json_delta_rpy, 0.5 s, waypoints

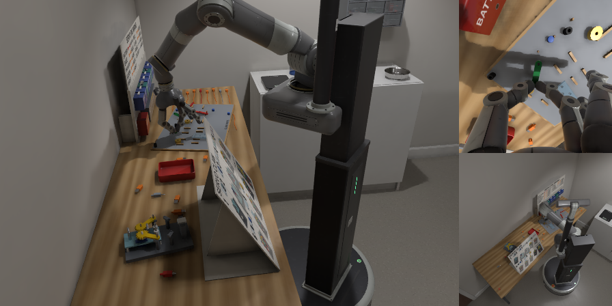R 547 202 925, -2 -9 -100, -27 -96 9, 0, tips 0 -14 176, 30 103 173, 0 10 178, -30 102 172. Base. Camera -486 1220 1611, 52 -70 -50, -81 -58 -4

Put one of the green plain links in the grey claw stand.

{"arm": {"position": {"x": -76.6, "y": 88.4, "z": 6.9}, "rotation": {"roll": -0.1, "pitch": -1.0, "yaw": 7.6}, "thumb": {"thumb_x": 0.0, "thumb_y": 4.5, "thumb_z": -1.5}, "index": {"index_x": 0.0, "index_y": -1.2, "index_z": 0.2}, "middle": {"middle_x": 0.0, "middle_y": -6.6, "middle_z": -2.5}, "ring": {"ring_x": 0.0, "ring_y": 0.6, "ring_z": -0.6}}}
